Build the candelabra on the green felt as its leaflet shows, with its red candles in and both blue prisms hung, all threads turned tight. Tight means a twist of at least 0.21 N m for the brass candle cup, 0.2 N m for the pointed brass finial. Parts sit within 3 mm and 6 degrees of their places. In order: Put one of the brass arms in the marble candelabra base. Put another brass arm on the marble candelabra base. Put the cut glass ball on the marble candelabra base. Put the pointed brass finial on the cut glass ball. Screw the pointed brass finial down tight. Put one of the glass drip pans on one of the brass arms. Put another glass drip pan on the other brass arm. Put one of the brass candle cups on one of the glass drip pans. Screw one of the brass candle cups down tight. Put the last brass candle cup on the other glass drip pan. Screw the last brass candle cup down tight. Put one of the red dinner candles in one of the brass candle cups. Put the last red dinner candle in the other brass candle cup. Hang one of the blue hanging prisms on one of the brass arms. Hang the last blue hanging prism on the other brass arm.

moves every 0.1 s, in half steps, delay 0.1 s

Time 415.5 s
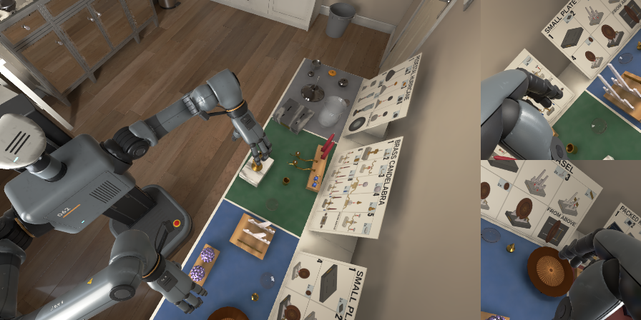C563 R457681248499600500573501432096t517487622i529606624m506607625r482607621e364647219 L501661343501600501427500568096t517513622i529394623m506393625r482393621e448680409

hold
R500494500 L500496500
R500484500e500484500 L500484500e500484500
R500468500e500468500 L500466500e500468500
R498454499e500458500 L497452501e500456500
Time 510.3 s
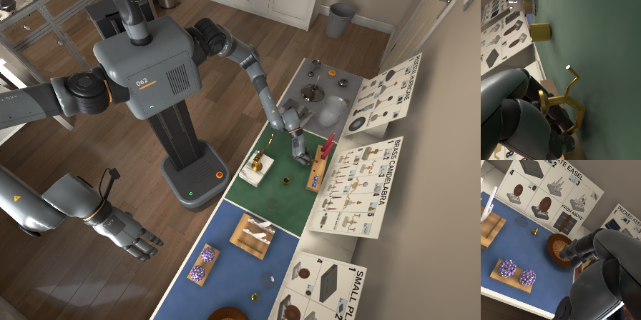C563 R425668278499600501578501438096t517487622i529606623m506607625r482607621e327607330 L576742376575560472536499593003t516466623i524447625m506446624r486458557e504683480

L500490500
L502488501
L502488501
L500486500
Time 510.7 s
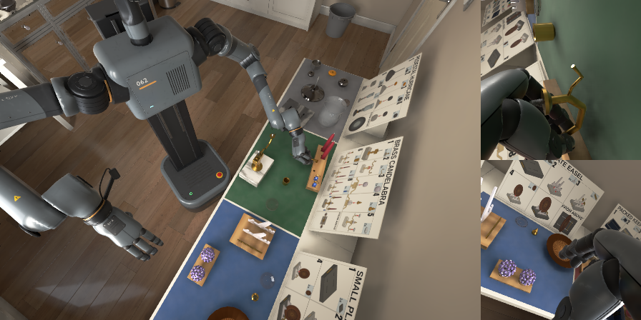C563 R425668278499600501578501438096t517487622i529606623m506607625r482607621e327607330 L576741376575560472536499593003t516466623i524447625m506446624r486457556e504683480

L500486500
L500488500
L500490500
L500490500
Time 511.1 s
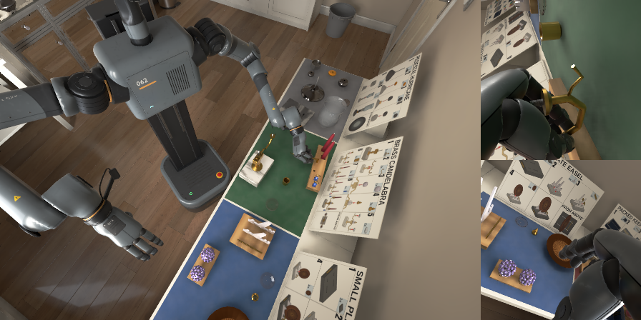C563 R425668278499600501578501438096t517487622i529606623m506607625r482607621e327607330 L576738375575560472536499593003t516466623i524447625m506447624r486457556e505682481

L499488502t503483494i499511495m500506497
L499488502
L500490500
hold
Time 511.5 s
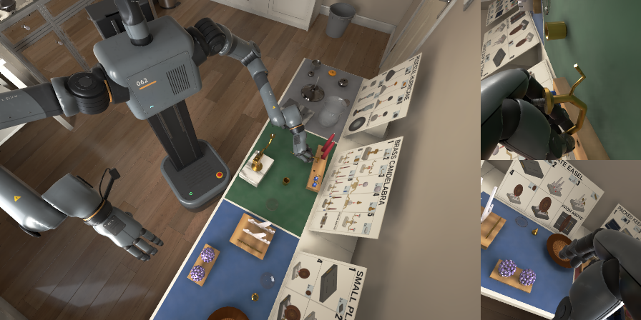C563 R425668278499600501578501438096t517487622i529606623m506607625r482607621e327607330 L576735376575560472537499593003t517466623i524447625m506447624r486457556e505681482

hold
hold
L500486500
L500472500
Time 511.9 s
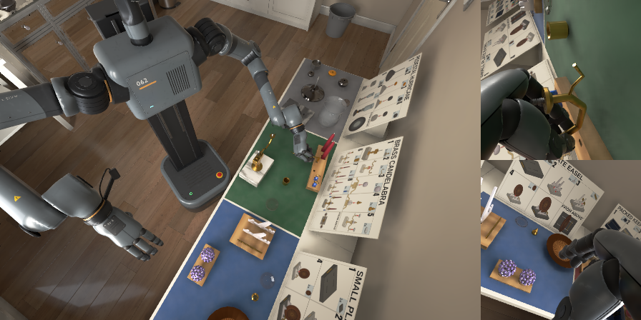C563 R425668278499600501578501438096t517487622i529606623m506607625r482607621e327607330 L576735375575560472536499593003t517466623i524447625m506447624r486457556e505680482

L500458500e506488511
L498452499e505484513
L491448505e503478519
L484448513e497476527
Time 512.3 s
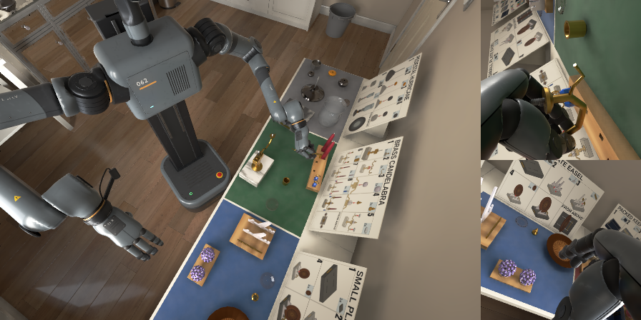C563 R425668278499600501578501438096t517487622i529606623m506607625r482607621e327607330 L576725375575560471537499593003t517466623i524447625m506447624r486457556e506678484

L473442523e489472537
L464436533e483466545
L461432535e478462547
L460434533
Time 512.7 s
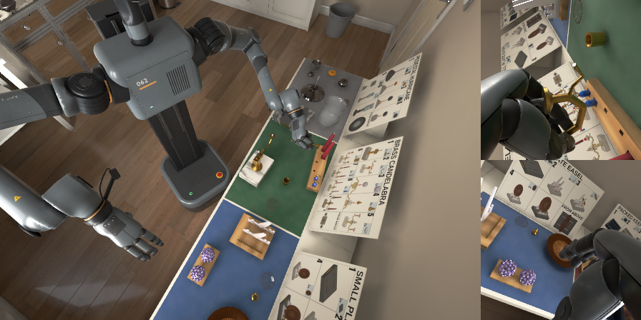C563 R425668278499600501578501438096t517487622i529606623m506607625r482607621e327607330 L569712380575560471537499593003t517466623i524447625m506447624r486457556e504671492

L466444529
L472454525
L480466517
L486478512i499512495m500505498
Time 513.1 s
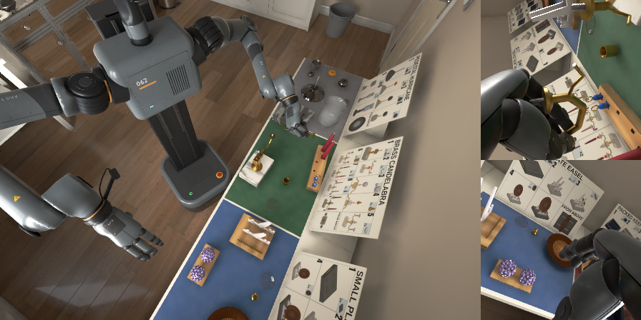C563 R425668278499600501578501438096t517487622i529606623m506607625r482607621e327607330 L562701386574560471537499593003t517466623i524447625m506447624r486457556e499663501

L493488506
hold
hold
hold
B500500505
